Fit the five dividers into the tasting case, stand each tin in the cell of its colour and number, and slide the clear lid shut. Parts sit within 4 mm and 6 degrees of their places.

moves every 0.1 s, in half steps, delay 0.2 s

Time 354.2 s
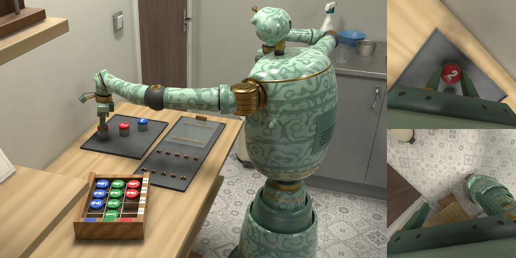C529 R591709765500600500572500430110e663663770 L405728669488599498482499598043e468671623

L519442440500492500500
L530468408501490498500
L538490389501488498500
L542500381500486497500
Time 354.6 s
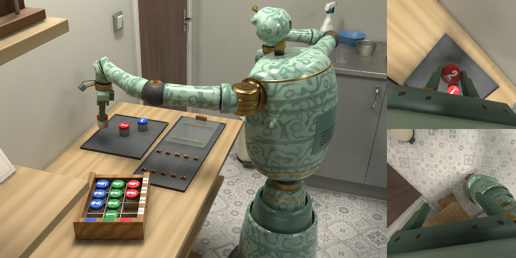C529 R591709765500600500572500430110e663664770 L407713662487599498479499598043e467663613

L542502381498486499500
L542502381498488499500
L543502380500488497500
L543502380500486497500
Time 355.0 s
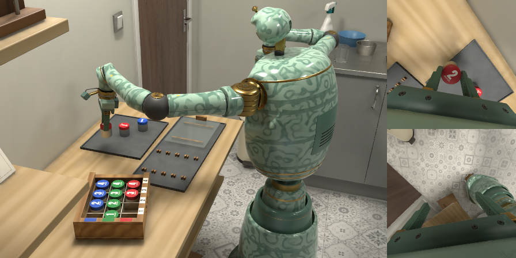C529 R591709765500600500572500430110e663664770 L414711641487599498471498596043e471664585

L542502381500486497500
L542502381498486499500
L542502381498486499500
L542502381501488498500
